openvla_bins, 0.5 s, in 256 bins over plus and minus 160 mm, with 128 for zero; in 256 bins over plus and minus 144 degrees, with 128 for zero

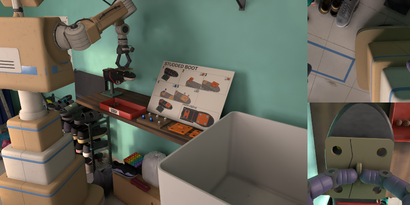R -185 -207 1476, -1 94 35, -64 26 -72, 2, tips 0 -10 129, 0 9 130. L -743 9 1518, 0 94 35, 97 9 -24, 126, tips 0 75 146, 0 -74 147. Base. Camera 1269, 0 -94 -35

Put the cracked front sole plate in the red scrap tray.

114 127 90 128 138 132 0 128 128 128 128 128 128 128 128 128 128 128 128 255 128 128 128 128 128 128 128 128 128
